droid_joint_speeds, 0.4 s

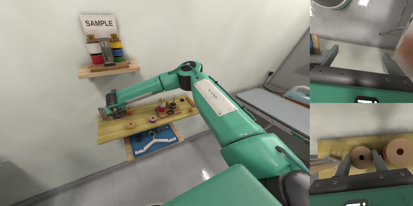R joints 101 12 -114 89 -110 60 81, 688 23 20, 49 5 -87, 10 -99 0, 51. L joints 1 87 23 130 103 -110 41, 365 437 175, 0 0 -100, 0 100 0, 110. Torso joints 587. Base. Head -21 38. Camera 135 -29 510, 73 -29 -62, -36 -93 0

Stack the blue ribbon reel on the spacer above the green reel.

[0.04, 0.03, 0.01, 0.11, 0.00, 0.05, 0.07, 0.55, 0.00, 0.00, 0.00, 0.00, 0.00, 0.00, 0.00, 0.00, 0.000, 0.000, 0.000, 0.000, 0.00, 0.00]
